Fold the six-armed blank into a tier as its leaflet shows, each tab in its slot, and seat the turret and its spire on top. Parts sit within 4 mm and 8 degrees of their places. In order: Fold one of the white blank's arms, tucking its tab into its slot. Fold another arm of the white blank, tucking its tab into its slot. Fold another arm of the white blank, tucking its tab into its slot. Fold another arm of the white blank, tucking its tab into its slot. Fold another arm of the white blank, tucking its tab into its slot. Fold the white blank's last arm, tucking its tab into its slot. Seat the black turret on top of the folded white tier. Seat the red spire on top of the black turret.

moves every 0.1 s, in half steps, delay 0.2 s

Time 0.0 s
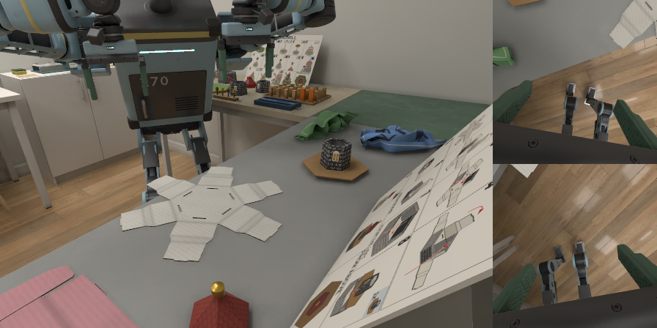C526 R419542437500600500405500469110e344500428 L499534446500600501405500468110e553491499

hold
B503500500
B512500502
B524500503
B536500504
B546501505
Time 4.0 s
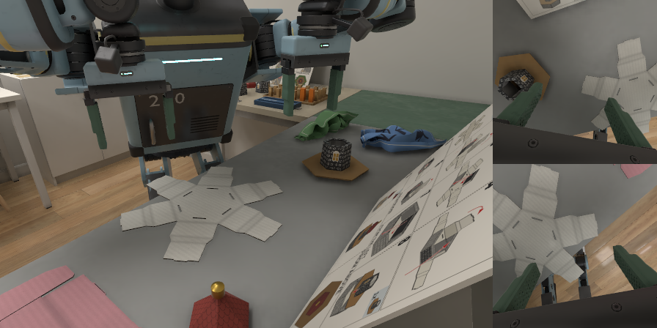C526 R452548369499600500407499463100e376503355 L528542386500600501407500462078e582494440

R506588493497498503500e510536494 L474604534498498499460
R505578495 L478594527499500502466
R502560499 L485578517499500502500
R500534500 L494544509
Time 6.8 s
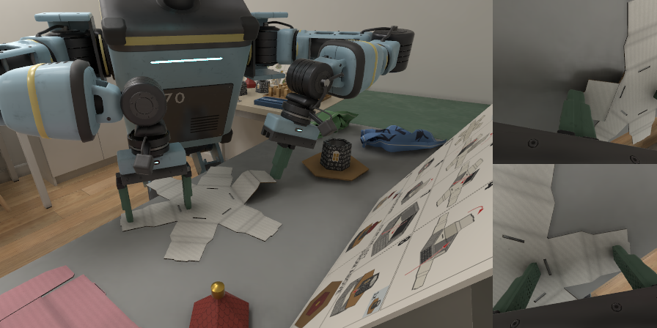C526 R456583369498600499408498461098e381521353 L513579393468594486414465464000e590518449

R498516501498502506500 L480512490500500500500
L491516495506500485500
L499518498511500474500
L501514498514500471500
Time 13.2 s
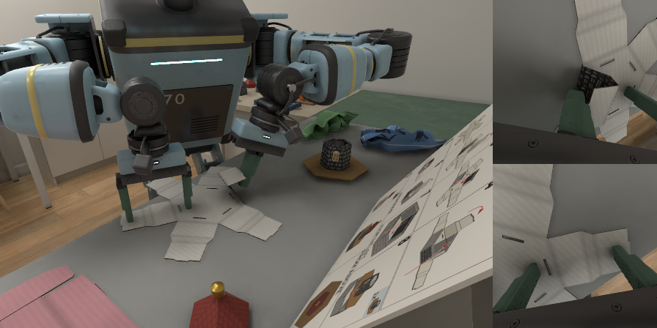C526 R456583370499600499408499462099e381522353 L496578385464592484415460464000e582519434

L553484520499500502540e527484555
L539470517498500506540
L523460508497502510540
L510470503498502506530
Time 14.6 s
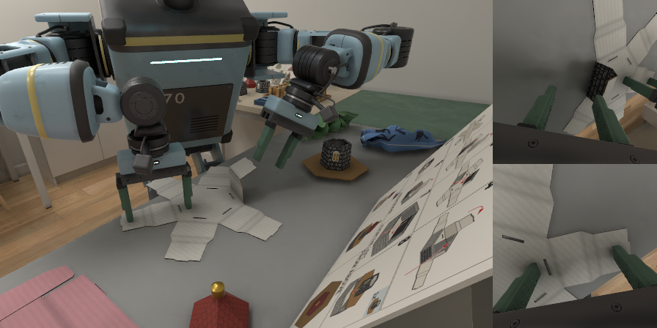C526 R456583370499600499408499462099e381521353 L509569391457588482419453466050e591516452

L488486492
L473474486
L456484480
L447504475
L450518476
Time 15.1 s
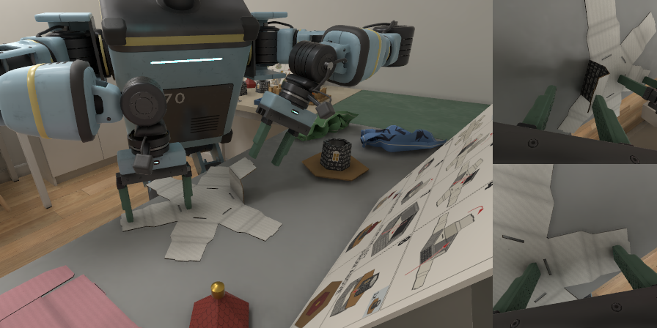C526 R456583370499600499408498462099e381521353 L506566390457588482419453466050e590515449

L460522481500500500482e476504458
L472514488e484500473
L484502491499500502475e490498485
L491496494
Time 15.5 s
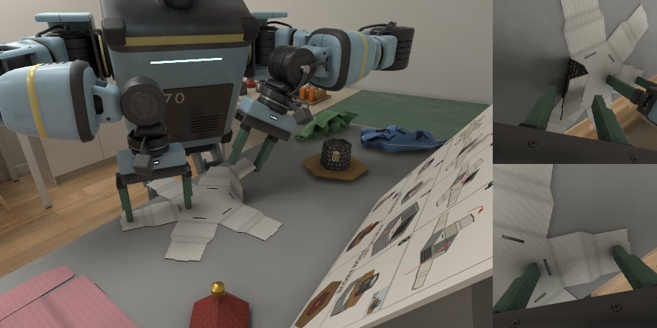C526 R456583370499600499408499462099e381521353 L495569385457588482418453466041e583516437

L491494494500500500481
L493496496
L497500497
L499502498
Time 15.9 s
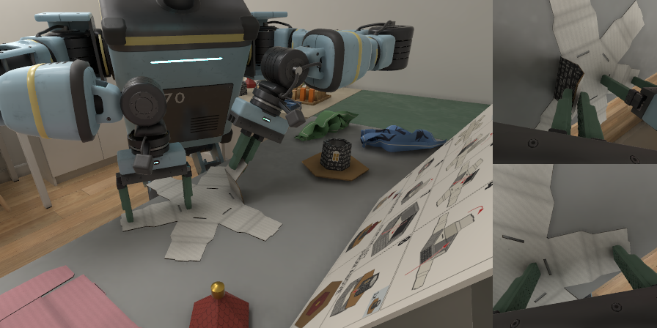C526 R456583370499600499408498462099e381521353 L492568384456588482419453466005e581515434

hold
hold
hold
L514498504502500492500
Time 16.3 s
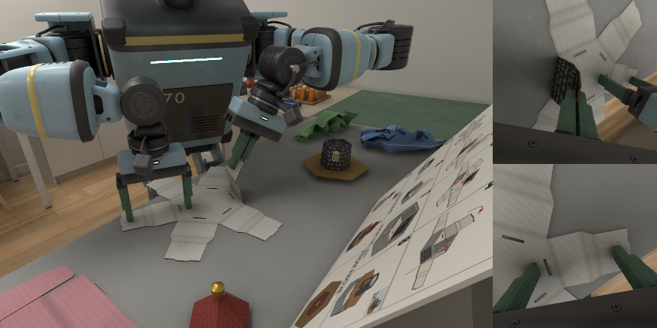C526 R456583370499600499408499462099e381521353 L491568383457588482419453466001e581515434

L528496510507500483500
L536502514511500474500
L538510514513500466500
L534520513518500457500
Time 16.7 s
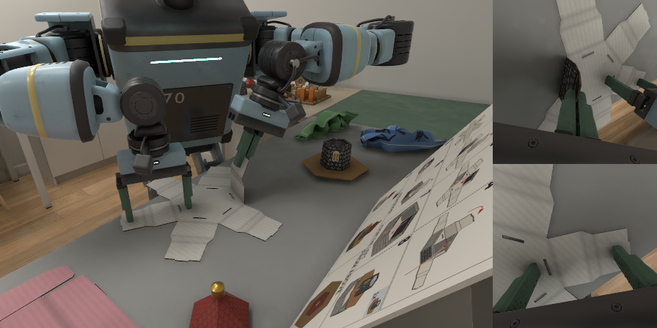C526 R456583370499600499408499462099e381521353 L494567385462591484416459464001e581513434

L528530510520500449500e445462442
L519536505523500444500e420464427
L512538501524500440500
L504536499523500444500
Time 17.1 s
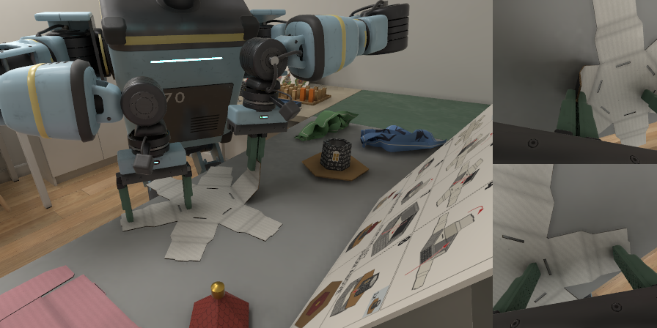C526 R456583370499600499408498462099e381521353 L502571388498600499408497461001e573505426

L497530495519500453500
L489514493509502473500
L482500489502502492500
L478500488
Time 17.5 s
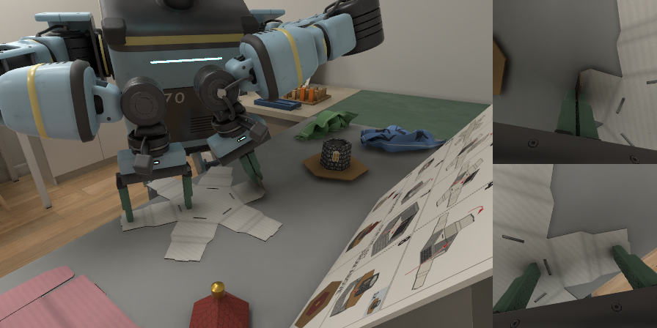C526 R456583370499600499408498462099e381521353 L503577389534593515415537464001e552503410

L480504488497500505529
L489504493494500513500
L497498497490502520540
L502482499485500531532
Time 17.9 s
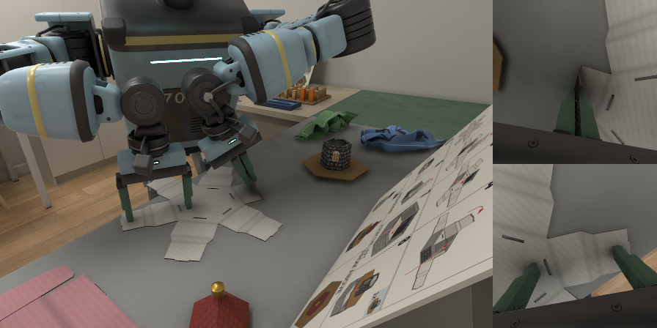C526 R456583370499600499408499462099e381521353 L499577387536592516415540464011e547503407

L504464501483500541500e583488553
L508442502481500547500e593486571
L508430502482500543500e584490572
L506454502489500526500e550498546
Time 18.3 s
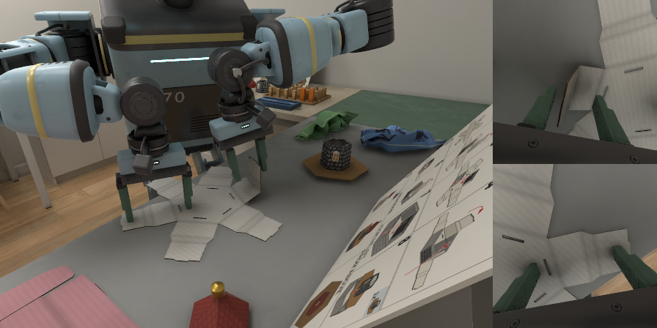C526 R456583370499600499408499462099e381521353 L500571387512599505409513461050e560502414

Le516496517
hold
hold
L514496504498500506460
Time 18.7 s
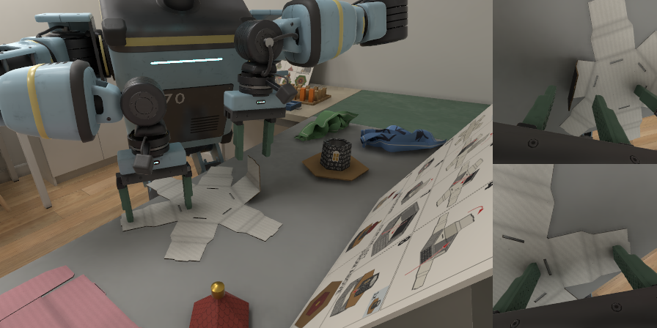C526 R456583370499600499408499462099e381522353 L501563388495600497408495461050e572501425

L525496509497500512460
L528508512493500519460
L524522511490500522471
L515538504489500524500
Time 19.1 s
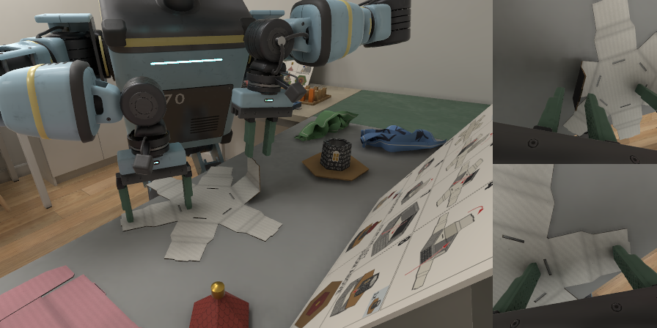C526 R456583370499600499408499462099e381522353 L504563389489599495409488461022e575502429

L502550499491502525500
L489550495492502523500
L480540490493500519500
L473522486494500513500
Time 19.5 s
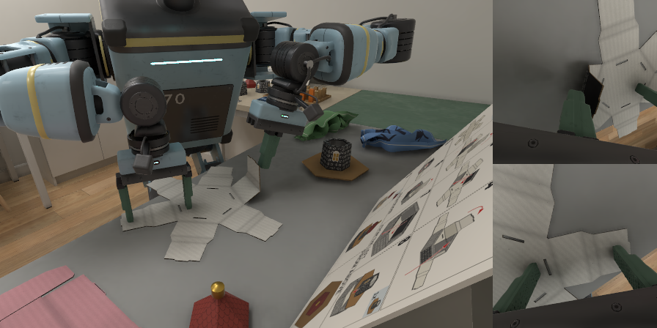C526 R456583370499600499408499462099e381522353 L506572390471595488412469463000e585512440

L469508485495500509500
L467504485e484502475
L471508486e483498473
L482512491503500495500
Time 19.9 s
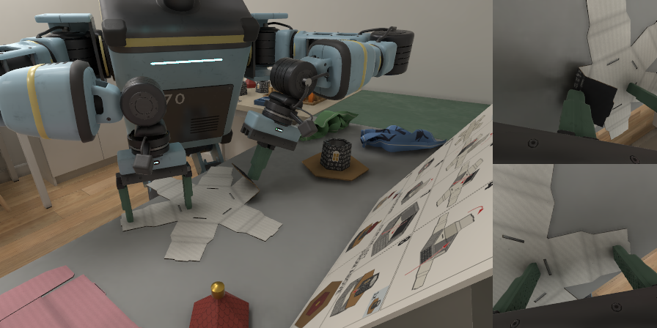C526 R456583370499600499408499462099e381522353 L500576387463592484415460465000e585518439

L491516494505498489500
L493518496
hold
hold
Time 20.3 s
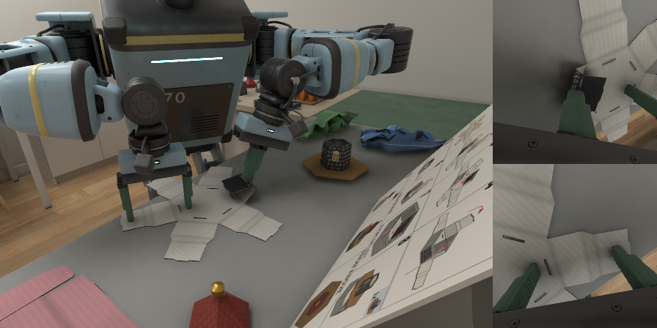C526 R456583370498600499408498462098e381521353 L498576386468594486414465464000e581516434

hold
hold
R500516500 L502518499503500497539
L512520503503502495500
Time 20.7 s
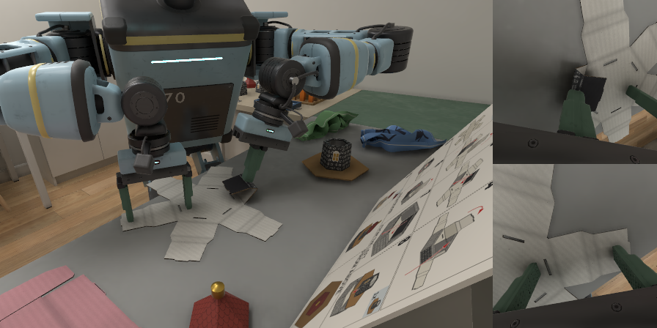C526 R456583370499600499408498462099e381521353 L498576386469594486414466463000e581516433

R500516500 L514514504499500502500
L512506503495500509500
L502504501494500515500
L491504495493500519500
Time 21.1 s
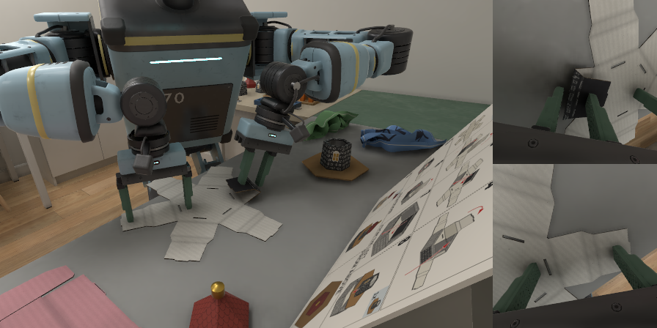C526 R456583370499600499408499462098e381521353 L500579387469594487413466464038e581517434

L484504491494500515500
L480502490497500510491
L478494488501500498500
L480488488506500485500e473474455
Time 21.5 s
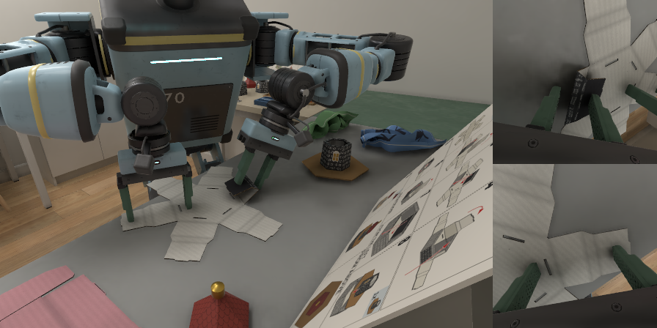C526 R456583370499600499408498462098e381521353 L497580386459589483417455465039e584521439

L486490492511500476500e461462444
L491496494512500472500
L493502496512500470500
L493504494512500470500
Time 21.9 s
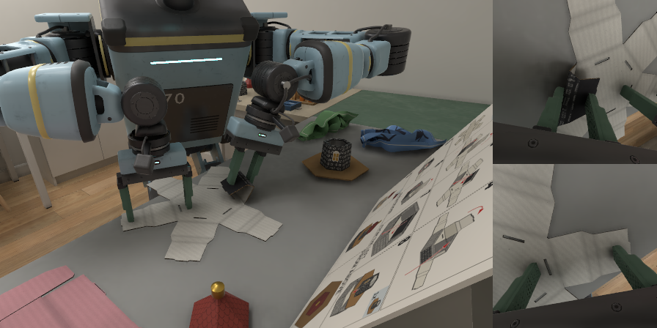C526 R456583370499600499408498462098e381521353 L493578384470595488413468463030e578517430

L493508496512500472500
L495512497511500474500
L497516497507500481500
L499518498505500491500
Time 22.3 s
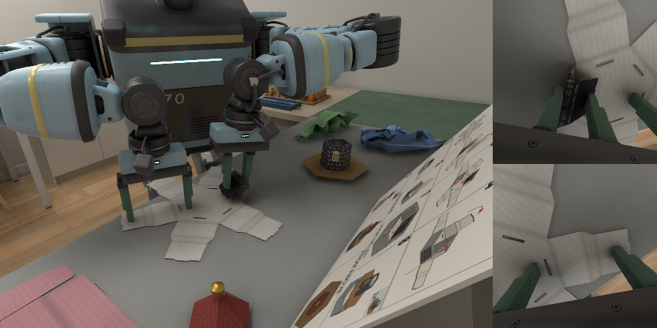C526 R456583370499600499408498462098e382522353 L492578384489599495408488462030e567511419

L501518498
L501514498501500498500
hold
hold
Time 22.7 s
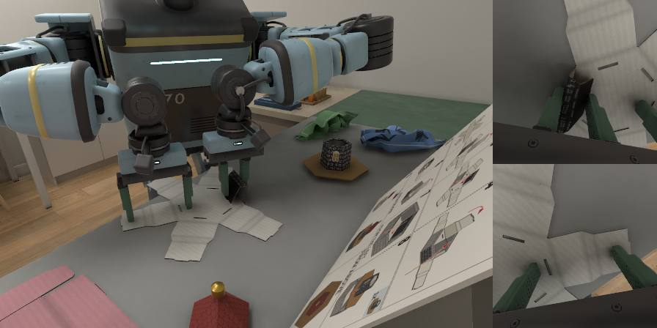C526 R456583370499600499408498462098e381522353 L491582383498600499408498461030e562511414

L502504499500500500490
L502504499500500500490
hold
L500506500500500500497
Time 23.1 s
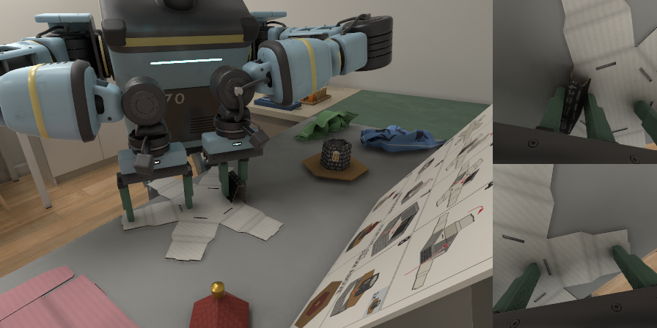C526 R456583370499600499408499462099e381522353 L491582383499600499408499461022e561511414

hold
hold
L500504500502500501490
L500504500502500501490
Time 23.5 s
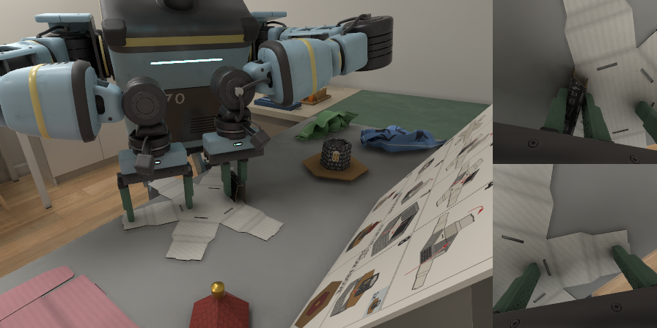C526 R456583370499600499408498462099e382522353 L491582383499600499408499461020e561511414

L495506497
L495512497
L495518497
L495522497499500502507e495504497
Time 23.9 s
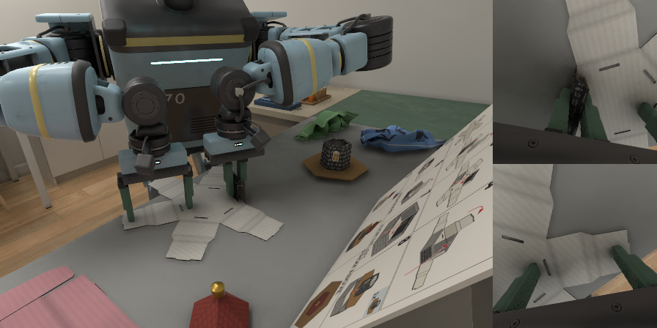C526 R456583370499600499408498462099e382522353 L492582384500600500408500461015e561511414

L495522497e495504497
hold
hold
hold
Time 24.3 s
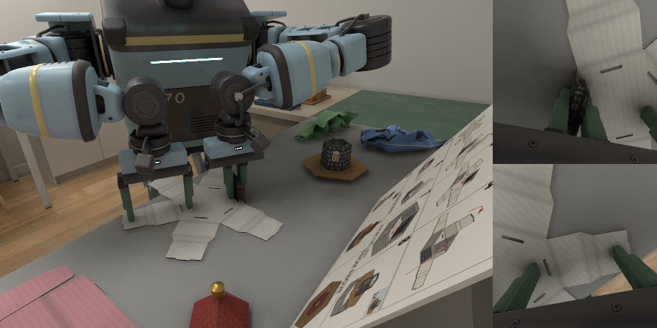C526 R456583370499600499408498462099e382521353 L492584384501600500408501461015e560511413

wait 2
R498504499 L496506499
R503494497 L503500497
R522492481 L522500481
R537492469499502504500 L538500465500504500500
R524496488499520502500 L535500462500520500500
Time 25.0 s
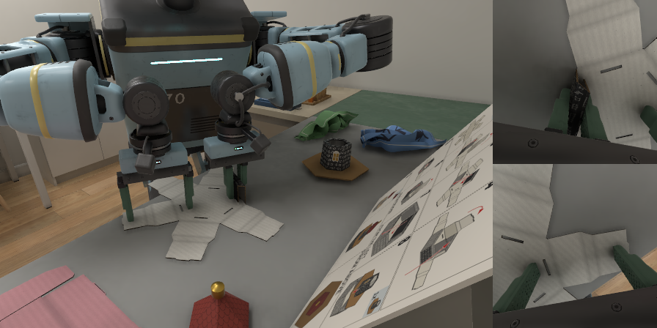C526 R456583370498600499408497462100e382521353 L492584384500600500408500461015e561511414

R504498516500540500500e506494500 L520500466500540500500
R495500540500554500500 L509498467500556500500
R496500553498564499500 L504500464498568499500
R501502556500570500500 L498502460498572499500
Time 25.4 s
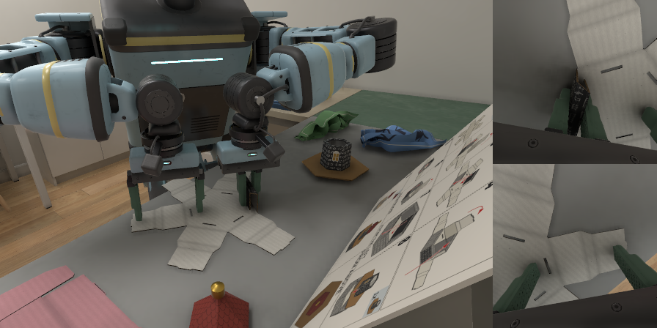C526 R461582367496600499404496472100e388520352 L498584377500600500404500471015e563512415

R508500556500570500500 L494500461501572498500e477502484
R513500551500566500500e530504498 L488500466501568498500e477498486
R517502546500560500500 L487500472498560499500e479502486
R518506534502546501500 L489500480498546499500e482502489
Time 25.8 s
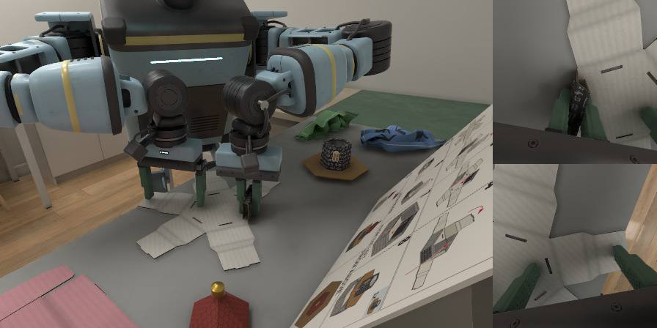C526 R461581378496600501402496521100e391522352 L499584368500600500403500522014e559513413

R513512522502530501500 L491500487500530500525e488502492
R506510510500514500500 L496500493500516500500
R501510502
hold
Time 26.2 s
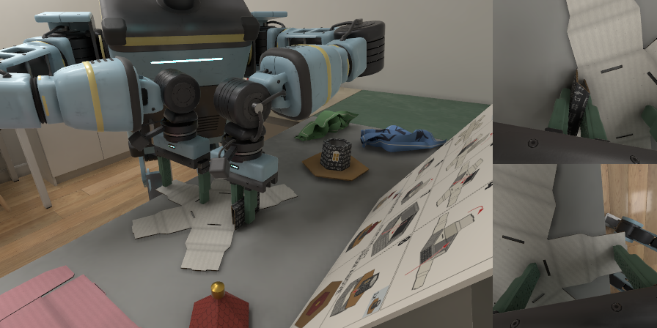C526 R465583387496600503420496559100e397523352 L496584363500600500421500561016e555513410

L500500500
hold
hold
hold
hold
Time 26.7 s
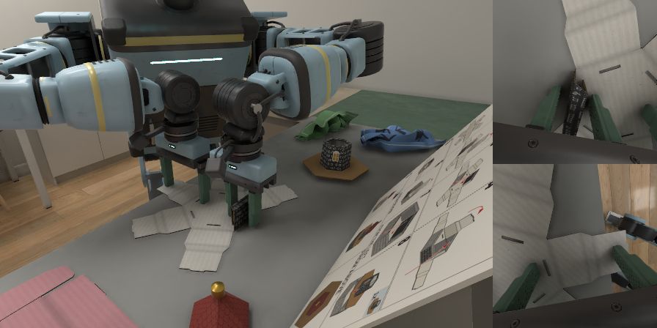C526 R465583387497600501421497561099e397524352 L496584363500600500422500563039e555514410

R498498501 L501480498
R498488501 L502460501500498500500
R498488499502496501500 L506448502500492500500
R499492498502492501500 L512446503500486500500
R491496487502478501500 L526456503500474500500e519470515
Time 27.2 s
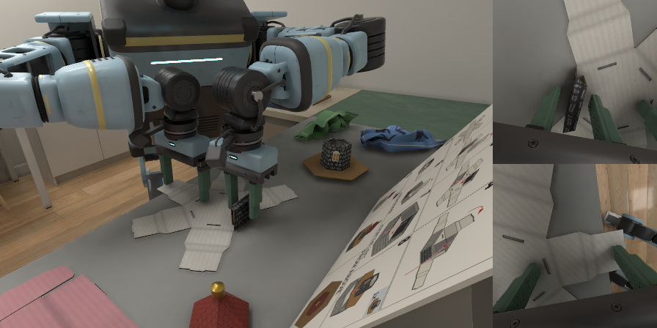C526 R465581388497600502420496560100e397523352 L496578363500600500421500561039e556511410

R486500475500464500500 L547472502500462500461
R483500462500450500500 L567492512502450501500
R482500452499440502500 L582510526502440501500
R487500449500434500500 L586524548500434500500e569502560
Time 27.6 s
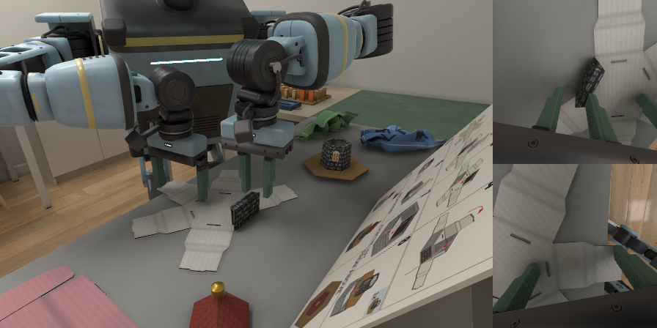C526 R463581385497600502412496547100e394522352 L502570363500600499411500546031e560506414

R492500446500432500500 L581530567500434500500e572504571
R499502448500436500500 L564532579500438500500e567510574
R504504454500444500500 L542536582500442500500e555514566
R506506462498454499500 L522538572502454501500e535514547
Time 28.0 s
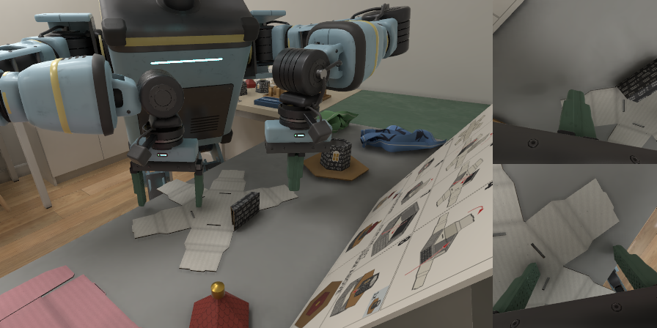C526 R460581372496600500400496494100e388521352 L522575375500600500400500493000e575507427

R507506473498466499500 L506534553502468501500e523514531
R504510485500482500500 L500528529500482500500e509514513
R502512494500492500500 L497524512500492500500e503510503
R500510500 L497516503
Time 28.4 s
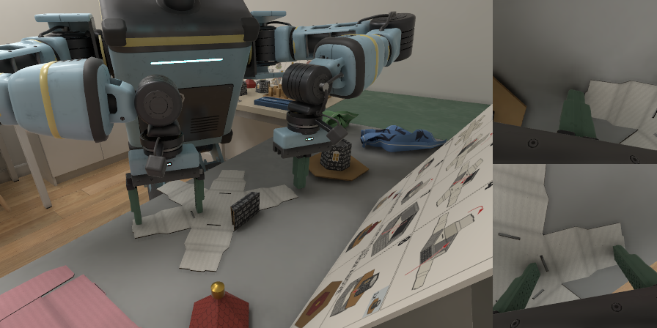C526 R462582365496600499407496465100e388521352 L526582388500600500407500464000e583510438

hold
hold
R500502500 L493504494503502497500
R500500500 L488504491505502491500
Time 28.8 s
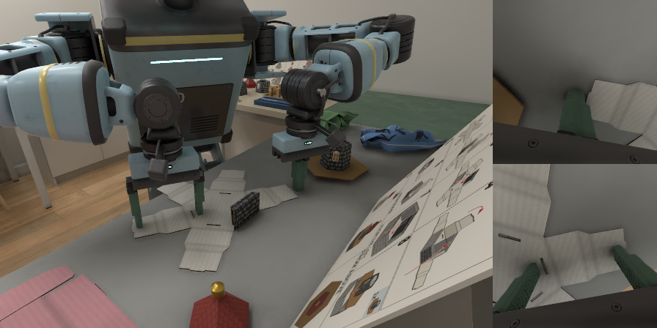C526 R462583364497600499408497461100e387521352 L526585390500600500408500461000e584511438

R500506500 L488504491502502492500
R500514500
R500516500 L495502497
L493498496499500504500
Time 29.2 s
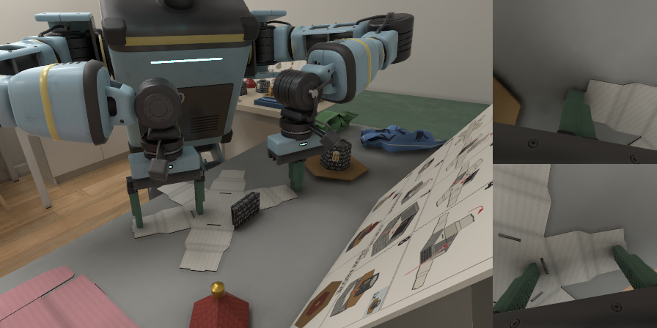C526 R462583364497600499408497461099e388521352 L525584389506600502408506462000e581510434

L491490494494500513500
L489480493490502522500
L487476494488502530500
L485478494486502536500
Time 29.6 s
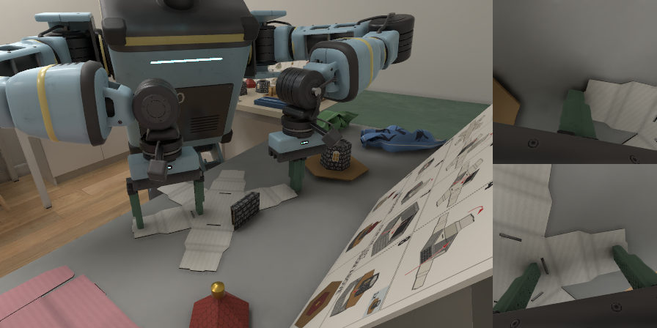C526 R462583364498600499408498461098e387521352 L525583389500600500408500461000e582511436

L484484491486502538500
L482490491486502536500
L478500490488502530500e516516533
L478508488490500522500
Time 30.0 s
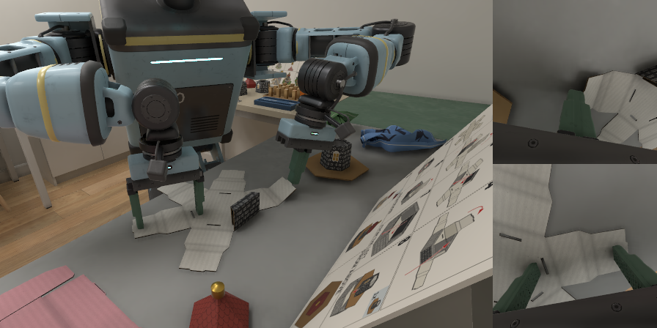C526 R462583364498600499408498461099e387522352 L523579388479597491410477462000e589514447

R498514499498502506500 L486506490494500513500
hold
hold
hold
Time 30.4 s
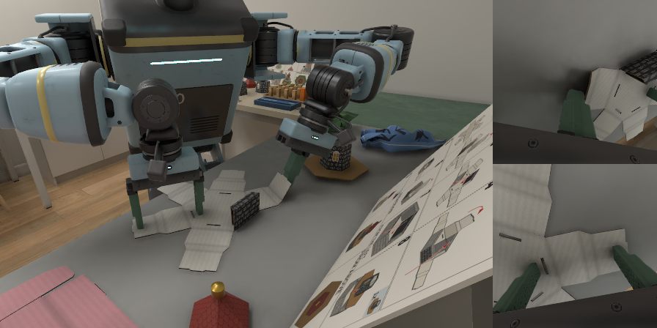C526 R462583364498600499408498461099e387522352 L519580387463592485416460465000e591517451

R500514500 L487504494496500507500
R502516501 L474506489494500513500
L480510490499500502500
L489516493506500485500
L497520495511500474500
